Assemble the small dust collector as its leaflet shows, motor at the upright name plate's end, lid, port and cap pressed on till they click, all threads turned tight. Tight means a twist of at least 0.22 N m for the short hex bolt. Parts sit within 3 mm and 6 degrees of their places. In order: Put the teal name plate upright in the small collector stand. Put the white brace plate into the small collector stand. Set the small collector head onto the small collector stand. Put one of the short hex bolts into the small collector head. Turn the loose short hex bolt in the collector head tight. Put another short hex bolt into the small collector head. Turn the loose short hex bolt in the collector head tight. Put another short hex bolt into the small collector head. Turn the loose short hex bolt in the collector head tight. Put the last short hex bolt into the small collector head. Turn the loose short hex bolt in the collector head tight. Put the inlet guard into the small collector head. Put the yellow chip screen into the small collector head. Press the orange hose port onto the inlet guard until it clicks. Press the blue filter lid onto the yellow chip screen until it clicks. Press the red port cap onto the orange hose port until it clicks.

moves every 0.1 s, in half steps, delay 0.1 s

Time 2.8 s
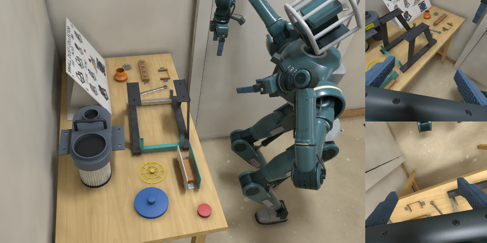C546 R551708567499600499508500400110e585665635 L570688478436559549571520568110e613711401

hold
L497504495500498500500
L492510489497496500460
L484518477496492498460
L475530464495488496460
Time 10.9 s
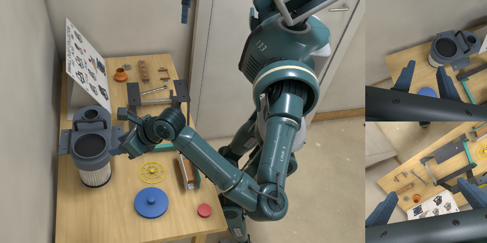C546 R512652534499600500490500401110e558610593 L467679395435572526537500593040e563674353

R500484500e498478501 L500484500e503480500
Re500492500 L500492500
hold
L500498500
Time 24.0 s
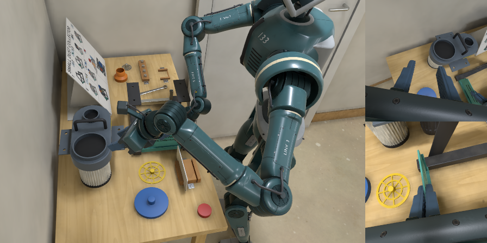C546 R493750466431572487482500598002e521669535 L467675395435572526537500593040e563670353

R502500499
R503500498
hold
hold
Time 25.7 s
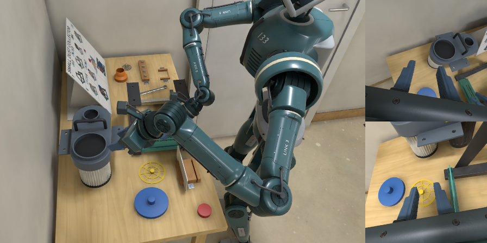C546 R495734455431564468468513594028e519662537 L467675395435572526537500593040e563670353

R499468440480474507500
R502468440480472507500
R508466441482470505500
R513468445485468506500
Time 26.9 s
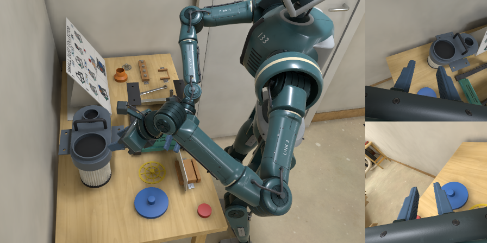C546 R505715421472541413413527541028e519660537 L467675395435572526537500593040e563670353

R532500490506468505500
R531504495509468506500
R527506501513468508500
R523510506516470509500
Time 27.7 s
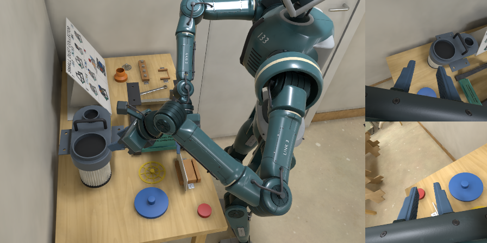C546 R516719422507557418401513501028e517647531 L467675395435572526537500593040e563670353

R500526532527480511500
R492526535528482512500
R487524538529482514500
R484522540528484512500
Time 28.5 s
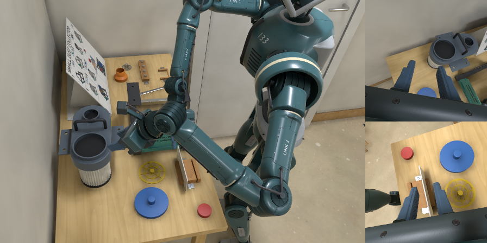C546 R512729437511585448402500479028e521630518 L467675395435572526537500593040e563670353

R495504506504498502500
hold
hold
R503506500
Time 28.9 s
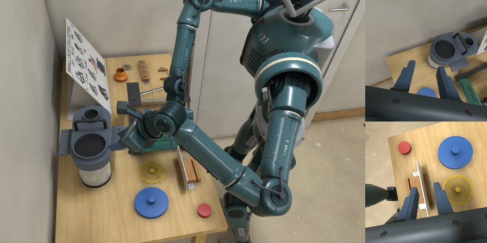C546 R511730438510586451402499478028e521629517 L467675395435572526537500593040e563670353

R506514501e497514502
R508528501e493528505
R510540500e494536502
R514550500e494546499
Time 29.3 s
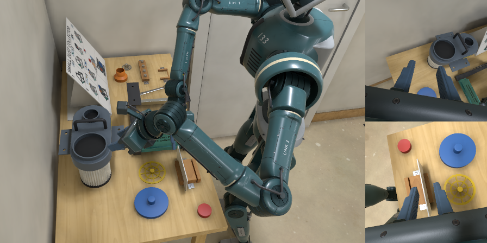C546 R512733438510586451402499478028e521633517 L467675395435572526537500593040e563670353

R516556499e496552501
R513552498e496554501
R510548498502498499500
R507540495
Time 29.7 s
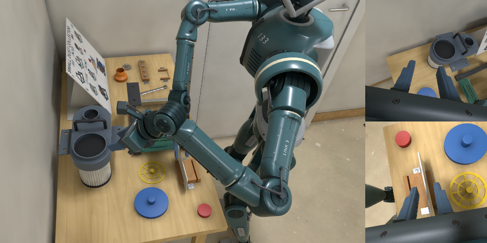C546 R515745438511586451402499478028e520643518 L467675395435572526537500593040e563670353

R505534494e502540503
R503530493e502542506
R501528494e503536505
R501524494e504530499
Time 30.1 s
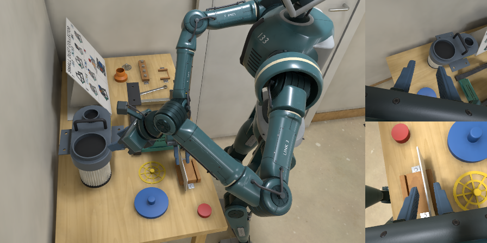C546 R516753437511587451403500477028e520653518 L467675395435572526537500593040e563670353

R501520494e504524499
R501514494e504518502
R500508497e502514503
R500504500
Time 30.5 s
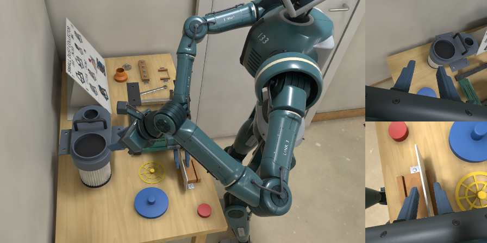C546 R517757435511587451403500477028e521659518 L467675395435572526537500593040e563670353

hold
hold
R499500498500500500472
hold
hold
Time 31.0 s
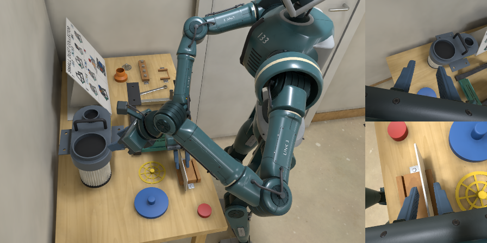C546 R516757435511587451403500477028e521660518 L467675395435572526537500593040e563670353

hold
hold
hold
hold
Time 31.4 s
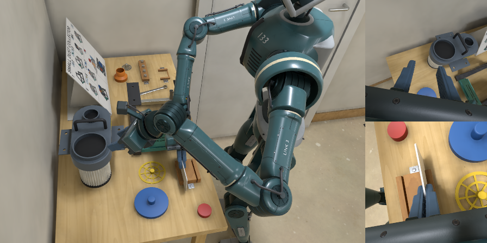C546 R516757435511587451403500477003e521660518 L467675395435572526537500593040e563670353

hold
R500494500
R501486502e496492508
R500474500e494486516
R498464501e493480517
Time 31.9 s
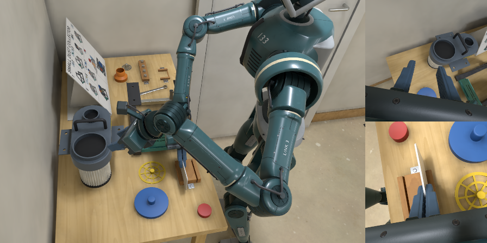C546 R517755435511587451403500477003e521659519 L467675395435572526537500593040e563670353

R495450506500504500500e489472527
R489440515500508500500e487464538
R478430528500516500500e487456551
R470424538500522500500e489440554
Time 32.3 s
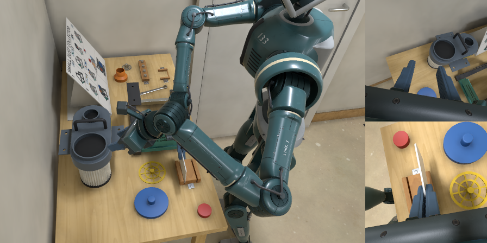C546 R515744438509587451402500482003e519653524 L467675395435572526537500593040e563670353

R463420545500526500500e494422548
R461418552500528500500e502410548
R460420557500530500500e509410548
R460422562499530498500e515414550
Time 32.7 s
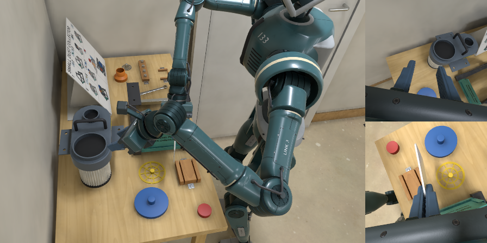C546 R507726449498587450400499502003e517636535 L467675395435572526537500593040e563669353

R461424564499530498500e519424552
R463428565500530500500e524432556
R464432571500530500500
R465434576500530500500
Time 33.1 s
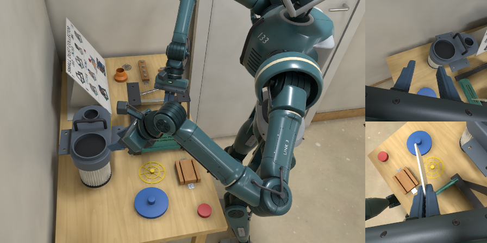C546 R498709463487586451403500525003e522619547 L467675395435572526537500593040e563670353

R466438580500530500500
R466444584502530499500
R469452588502530499500
R470458589500530500500e540488575
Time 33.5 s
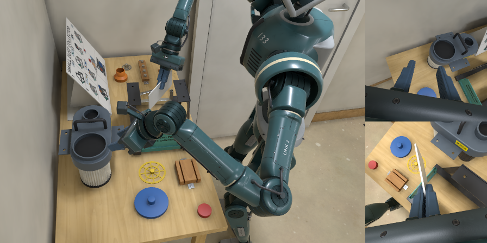C546 R491697479478586455410500544003e530608561 L467675395435572526537500593040e563670353

R473468594500528500500e537516589
R475478598500528500500e536536594
R477490599500528500500e537546589
R478500598501528502500e539548577
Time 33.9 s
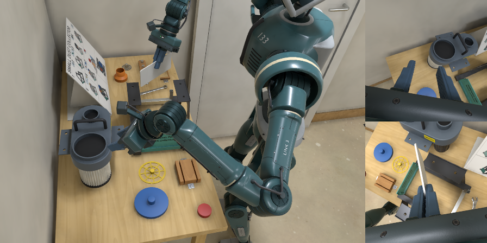C546 R485690500468586461422500563003e539610579 L467675395435572526537500593040e563670353

R483516595501530502500e537544564
R488532591500530500500e535544554
R491548585502528499500e529550545
R492562576502528499500e523562540
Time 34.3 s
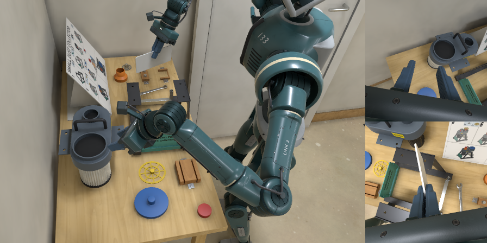C546 R481695524459586470441500580003e547620594 L467675395435572526537500593040e563670353

R495578562500530500500e511560526
R496588547500530500500e497552509
R496594529500530500500e482548495
R498596514501530502500e475552488
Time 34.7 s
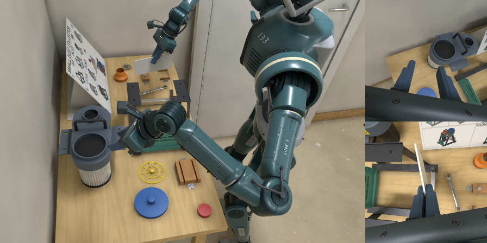C546 R480713536454587480460500592003e550632600 L467675395435572526537500593040e563669353

R498590501501528502500e470556482
R498578494500524500500e472552481
R499554491500516500500e480538482
R500532493500510500500e485522486
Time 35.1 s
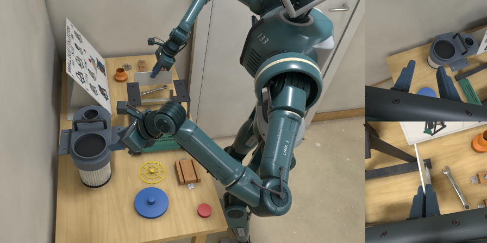C546 R480731536451586489479500598003e544644597 L467675395435572526537500593040e563670353

R501514494e493508493
hold
hold
hold
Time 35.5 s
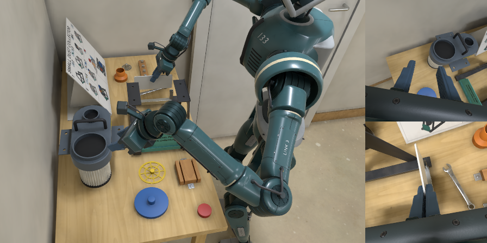C546 R479734535450586491481500598003e542647595 L467675395435572526537500593040e563669353

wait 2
R501502502
R500504503
R500508503
R501512502
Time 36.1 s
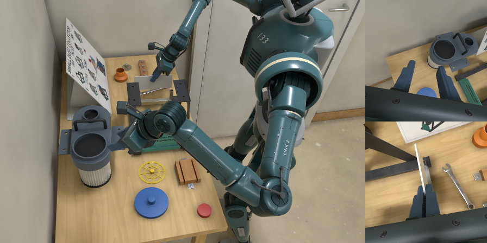C546 R479735536451586491482500598003e542648595 L467675395435572526537500593040e563670353

R502514499
R500512500
R500512500
R500510500
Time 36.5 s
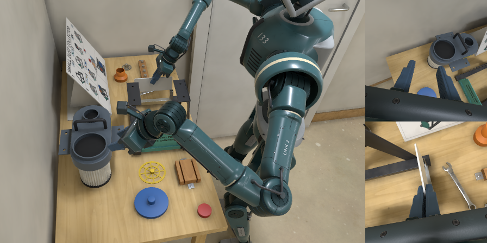C546 R480738536451586491481500598003e542649594 L467675395435572526537500593040e563669353

R500506500
hold
hold
R501504502
R501510502
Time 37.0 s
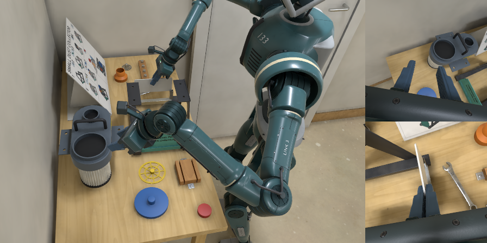C546 R480739536451586491481500598003e542650594 L467675395435572526537500593040e563669353

R500516500
R500522500
R500528500
R498532501
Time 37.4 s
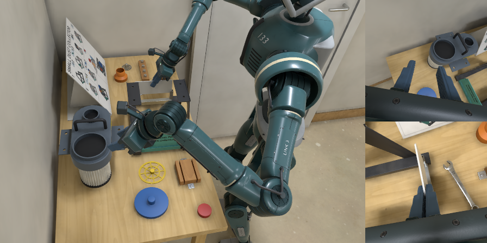C546 R480742536451586490481500598003e541653594 L467675395435572526537500593040e563669353

R498530501
R500526500e494512492
R500520503
R498516501
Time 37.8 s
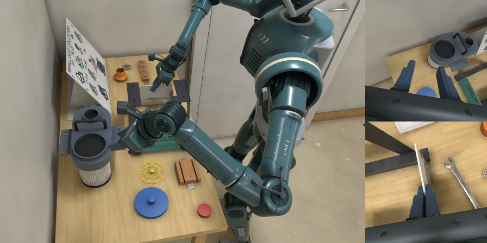C546 R480749536451586490481500598003e540657592 L467675395435572526537500593040e563669353

R498510501
hold
hold
R501500502500500500521
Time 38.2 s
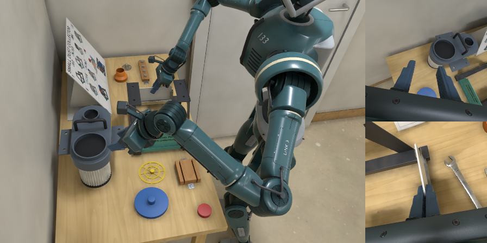C546 R480752536451587490481500598003e540658591 L467675395435572526537500593040e563669353

hold
R502500499
hold
hold
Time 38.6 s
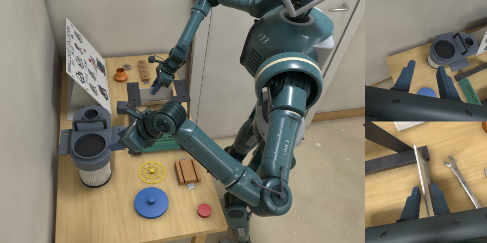C546 R480751536451587490481500598024e540658592 L467675395435572526537500593040e563669353

hold
R503496500 L496504508500498500500
R503488500 L490510517499496498500
R506478501 L483518529499492496500
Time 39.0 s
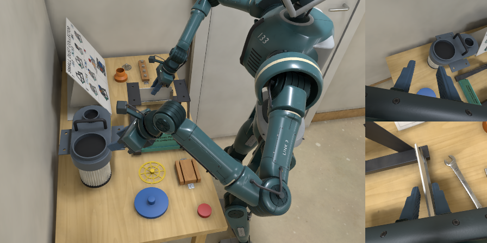C546 R480751536451587490481500598024e540658592 L466675396435572525536500593040e563670353

R507470500 L475526542498488494500
R505460504 L470534555498486494500
R503450505500496503509e510466515 L465538566498484494500
R495438506498492504500e517458520 L463540570497482492500
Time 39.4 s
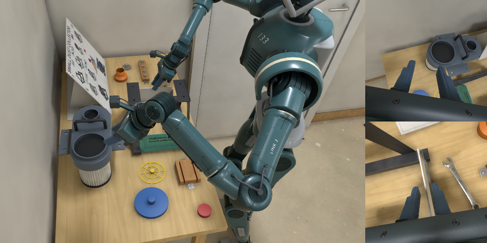C546 R481745536451586490481500598024e542654594 L462681405436575519529500596040e554673358

R485428510499490506500e519454521 L463540570499482491500
R474418516497486507500 L463540570500482493500
R469414519499484508500e532460524 L462540568500482493500
R468410520497482509500e538468527 L462540568499482491500
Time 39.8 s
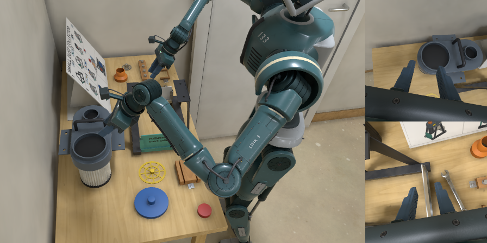C546 R477727539447584485472500596033e546644599 L453690422439579509514499599040e539681372

R470410523497482509500e539460524 L463540570499482491500
R472408529495482511500e539456521 L464540571500482493500
R478414535496482508500e541464520 L463540570500482493500e459496570
R483420541496482508500e544476521 L463540570501484492500e455476558
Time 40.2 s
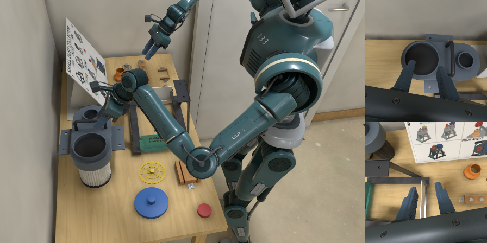C546 R471706545444579475459500591033e555636604 L444699438444583500500500600040e527685389

R489428547496484508500e548490523 L465538566501484492500e457470554
R498438553494484509500e552502525 L470534558501484494500e464472550
R503450561494484509500 L475528549502488496500e472478547
R505468567496484508500 L482520534502492496500e481484535
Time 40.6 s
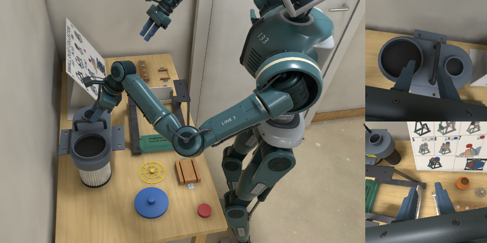C546 R470691556443574465449500586033e565633609 L437707452449586494488500599040e517679402

R508488570496484508500 L489512522500494497500e489488522
R507504563496486508500
R505510553497488507500
R501512533498492504500 L499500498
